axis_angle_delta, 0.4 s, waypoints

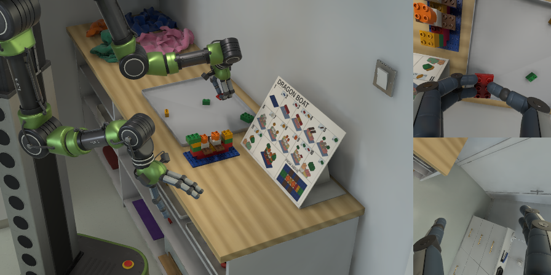R 560 -268 1023, 75 -7 -66, 66 -5 75, 126, tips 0 -75 146, 12 74 147, -12 74 147. L 428 491 916, 4 3 -100, -77 64 -1, 14, tips 0 16 130, 12 -15 131, -12 -15 131. Base. Camera 1057 -1452 2106, -28 78 -56, 94 33 0

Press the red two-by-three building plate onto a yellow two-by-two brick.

right position: 0.0 0.0 0.0; index: 0.0 0.0 0.0; middle: 0.0 0.0 0.0
left position: 6.0 -11.7 -0.9; rotation: 0.16 -0.68 -0.72 7.9; gripper: 0.0; thumb: 0.0 -0.6 -0.3; index: 0.0 0.5 -0.2; middle: 0.0 0.4 -0.2
base: 0.0 0.0 0.0
